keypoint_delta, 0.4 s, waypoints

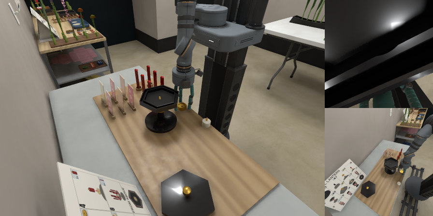R 81 565 712, 0 100 0, -92 0 40, 62. Base. Camera 594, -2 63 77, 100 3 0

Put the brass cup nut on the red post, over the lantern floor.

R500503500482500508518500492
